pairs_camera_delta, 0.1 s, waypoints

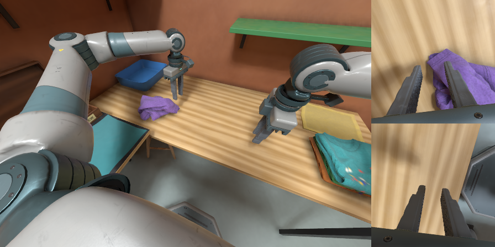R 261 46 452, 3 59 81, -35 76 -54, 28. L -43 -156 681, 0 66 76, -57 62 -54, 40. Base. Head 26 49. Camera 519, 0 -66 -75

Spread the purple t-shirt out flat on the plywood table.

R: position x=+0 y=+0 z=+0 rotation rx=+0.3 ry=+0.2 rz=-0.2 | L: position x=-1 y=-1 z=+9 rotation rx=+0.1 ry=+11.6 rz=+13.3 | base forward=+0 left=+1 turn_left=+0.0 | head pan=-0.8 tilt=+0.0
